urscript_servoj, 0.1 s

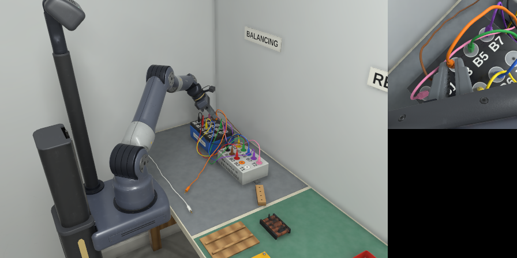R joints -41 63 46 -36 64 87, 631 345 149, 48 -29 -83, -52 -85 0, 11. Torso joints 550. Base. Camera -210 -995 966, 41 77 -49, 87 -49 -4
servoj([-0.7223, 1.0988, 0.8115, -0.6333, 1.1229, 1.5243])
rq_move(231)
set_torso([0.550])
set_base([0.000, 0.000, 0.0000])

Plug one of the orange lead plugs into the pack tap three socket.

servoj([-0.7239, 1.1209, 0.8158, -0.6610, 1.1052, 1.5501])
rq_move(255)
set_base([0.000, 0.000, -0.0004])
